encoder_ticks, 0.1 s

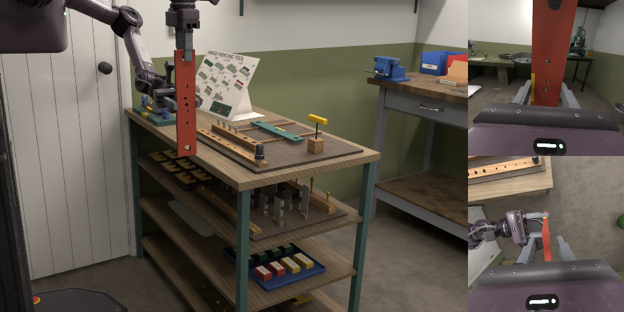R joints -41 143 49 116 -66 30 -28, 442 -179 1197, 0 0 -100, 18 -98 0, 44. L joints 66 21 -121 88 34 13 -113, 443 -178 1061, 18 -98 -2, -98 -18 -1, 56. Torso joints 881. Base. Camera 190 -1461 1361, 28 90 -33, 96 -29 1
1576,3679,2611,3366,1293,2388,1726,44,2795,2283,674,3049,2440,2192,765,56,881,0,0,2048

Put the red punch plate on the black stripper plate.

1613,3682,2620,3359,1271,2429,1716,44,2795,2285,675,3051,2446,2194,763,46,882,0,0,2048
